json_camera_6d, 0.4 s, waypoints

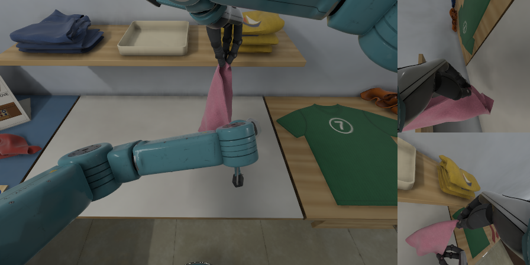R 60 -177 432, 10 56 82, 68 -64 35, 0, tips 12 37 126, 19 52 126, 4 52 127. L 101 2 544, -33 4 94, -87 38 -32, 0, tips 13 -35 125, 20 -47 124, 5 -49 125. Base. Head 0 50. Camera 608, 0 -65 -76
{"right": {"position": [0.060, -0.177, 0.432], "rotation": [-0.723, -0.525, 0.450, 0.684, -0.638, 0.354], "gripper": 0.000, "thumb": [0.012, 0.037, 0.126], "index": [0.019, 0.052, 0.126], "middle": [0.004, 0.052, 0.127]}, "left": {"position": [0.101, 0.002, 0.544], "rotation": [0.369, 0.925, 0.089, -0.870, 0.377, -0.317], "gripper": 0.000, "thumb": [0.013, -0.035, 0.125], "index": [0.020, -0.047, 0.124], "middle": [0.005, -0.049, 0.125]}, "base": [0.000, 0.000, 0.000], "head": [-0.001, 0.867]}

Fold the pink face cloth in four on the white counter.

{"right": {"position": [0.062, -0.174, 0.433], "rotation": [-0.776, -0.482, 0.408, 0.625, -0.676, 0.390], "gripper": 0.000, "thumb": [0.017, 0.064, 0.116], "index": [0.019, 0.039, 0.120], "middle": [0.005, 0.041, 0.121]}, "left": {"position": [0.101, 0.009, 0.536], "rotation": [0.363, 0.929, 0.069, -0.878, 0.366, -0.309], "gripper": 0.000, "thumb": [0.018, -0.060, 0.116], "index": [0.020, -0.035, 0.119], "middle": [0.005, -0.041, 0.121]}, "base": [0.000, 0.000, 0.000], "head": [-0.001, 0.864]}
